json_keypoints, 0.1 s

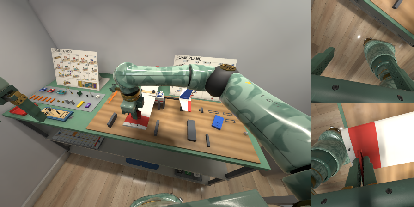R 455 39 174, -1 0 -100, 94 -33 -1, 7. L 365 342 330, 0 0 -100, 0 -100 0, 110. Base. Head -8 46. Camera 150 -11 564, 69 -10 -72, -14 -99 0
{"right": {"points": [456.1, 38.7, 293.8, 442.1, 43.1, 173.9, 467.9, 34.0, 173.7]}, "left": {"points": [365.1, 342.3, 449.6, 365.4, 276.8, 329.9, 364.9, 406.8, 329.4]}, "base": [0.0, 0.0, 0.000], "head": [-0.138, 0.805]}

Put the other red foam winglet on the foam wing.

{"right": {"points": [453.7, 39.7, 293.3, 439.9, 44.2, 173.4, 465.2, 35.2, 173.2]}, "left": {"points": [365.0, 342.0, 449.7, 365.4, 276.6, 329.9, 364.9, 406.6, 329.5]}}
